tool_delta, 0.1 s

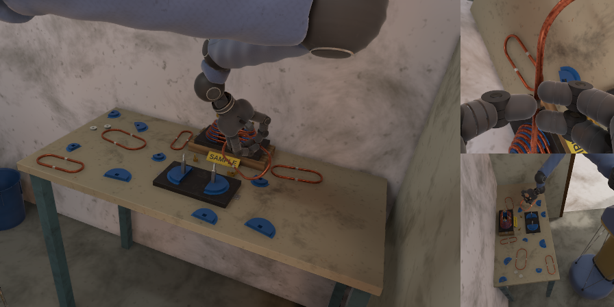R 125 526 955, 56 76 33, -66 65 -37, 0, tips 0 -12 157, 15 10 159, -15 9 160. Base. Camera 702, 4 51 86, 100 -9 0

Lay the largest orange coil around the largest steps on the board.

R453522457500484481500t500514490i500488493m500487493 B500500500
